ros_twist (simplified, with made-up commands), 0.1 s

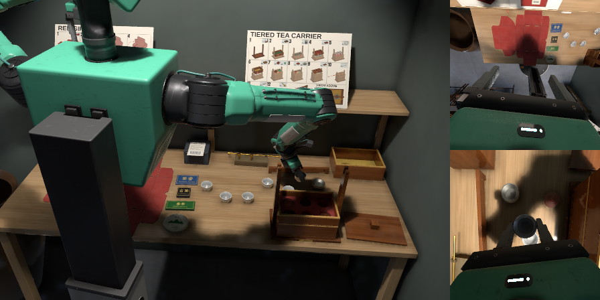R 606 -513 882, 17 -42 -89, -93 -36 -1, 48. L 422 252 1457, 0 0 -100, 0 -100 0, 110. Base. Camera -752 -481 1868, 82 18 -55, 22 -98 1

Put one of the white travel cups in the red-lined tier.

right_twist: {linear: {x: -0.142, y: -0.045, z: 0.141}, angular: {x: -0.02, y: 0.01, z: -1.47}}
right_gripper: {position: 0.041}
left_twist: {linear: {x: 0.004, y: 0.001, z: -0.001}, angular: {x: 0.00, y: 0.00, z: 0.00}}
left_gripper: {position: 0.110}
cmd_vel: {linear: {x: 0.000, y: 0.000}, angular: {z: 0.00}}
